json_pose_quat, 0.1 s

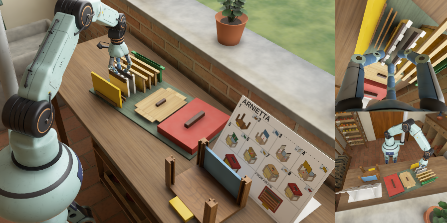R 391 468 155, 0 0 -100, 90 44 0, 34, tips 0 -25 147, 22 12 147, -21 12 147. Base. Camera 102 -924 1131, 27 70 -66, 93 -36 0
{"arm": {"position": [0.391, 0.468, 0.155], "rotation": [0.000, -0.531, -0.847, 0.002], "gripper": 0.034, "thumb": [0.000, -0.025, 0.147], "index": [0.022, 0.012, 0.147], "middle": [-0.021, 0.012, 0.147]}, "base": [0.000, 0.000, 0.000]}

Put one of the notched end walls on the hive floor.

{"arm": {"position": [0.391, 0.468, 0.150], "gripper": 0.033, "index": [0.022, 0.013, 0.147]}}
